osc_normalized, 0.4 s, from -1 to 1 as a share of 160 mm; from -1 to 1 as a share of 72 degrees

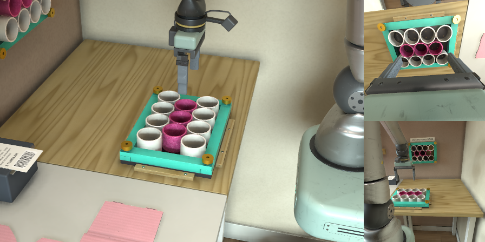R 416 1 182, 0 0 -100, 0 100 0, 110. Camera 203 1015 747, 18 -81 -55, -97 -23 3

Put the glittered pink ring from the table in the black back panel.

done
